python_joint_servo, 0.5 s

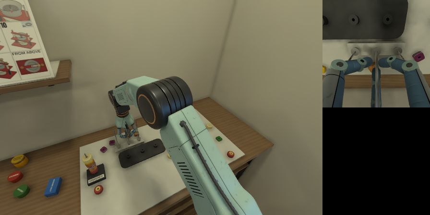R joints -11 41 75 -1 58 -48, 588 118 110, 0 0 -100, 51 86 1, 13, tips 0 -17 143, 12 7 141, -12 7 141. Torso joints 309. Base. Camera 47 172 695, 71 -35 -61, -44 -90 0
arm.servo_j([-0.195, 0.715, 1.315, -0.017, 1.016, -0.835])
arm.gripper.move(0.013)
arm.move_thumb(0.000, -0.017, 0.143)
arm.move_index(0.012, 0.007, 0.141)
arm.move_middle(-0.012, 0.007, 0.141)
torso.move(0.309)
base.move(0.000, 0.000, 0.000)

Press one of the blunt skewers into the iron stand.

arm.servo_j([-0.195, 0.730, 1.325, -0.017, 0.990, -0.835])
arm.gripper.move(0.009)
arm.move_thumb(0.000, -0.020, 0.147)
arm.move_index(0.018, 0.010, 0.147)
arm.move_middle(-0.018, 0.010, 0.147)
